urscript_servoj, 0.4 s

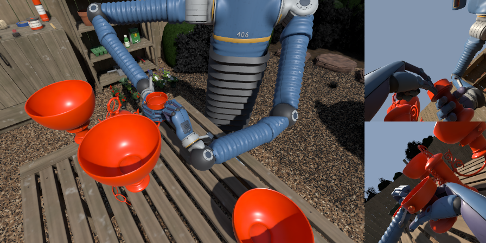R joints 108 84 -141 130 107 37 53, 568 -307 156, 41 91 -1, 91 -41 1, 29, tips 15 3 144, 23 51 142, 6 43 138, -11 56 139. L joints 52 -1 -52 69 154 -77 -87, 602 -301 200, -62 -77 -13, 12 7 -99, 0, tips 24 -34 144, 24 -48 140, 5 -31 68, -8 -29 61. Torso joints 322. Camera 1111 -133 651, -70 -14 -70, -17 99 -3
servoj([1.8767, 1.4592, -2.4639, 2.2712, 1.8698, 0.6447, 0.9221]) # right
rq_move(191) # right
set_thumb([0.015, 0.003, 0.144]) # right
set_index([0.023, 0.051, 0.142]) # right
set_middle([0.006, 0.043, 0.138]) # right
set_ring([-0.011, 0.056, 0.139]) # right
servoj([0.9040, -0.0190, -0.9060, 1.2031, 2.6951, -1.3489, -1.5255]) # left
rq_move(255) # left
set_thumb([0.024, -0.034, 0.144]) # left
set_index([0.024, -0.048, 0.140]) # left
set_middle([0.005, -0.031, 0.068]) # left
set_ring([-0.008, -0.029, 0.061]) # left
set_torso([0.322])

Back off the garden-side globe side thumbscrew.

servoj([1.8769, 1.4557, -2.4636, 2.2742, 1.8824, 0.6423, 0.9226]) # right
rq_move(223) # right
set_thumb([0.016, 0.015, 0.146]) # right
set_index([0.021, 0.040, 0.139]) # right
set_ring([-0.011, 0.051, 0.138]) # right
servoj([0.8584, 0.0539, -0.9278, 1.3443, 2.6168, -1.0182, -0.9909]) # left
rq_move(254) # left
set_thumb([0.023, -0.046, 0.142]) # left
set_index([0.020, -0.034, 0.132]) # left
set_middle([0.005, -0.030, 0.068]) # left
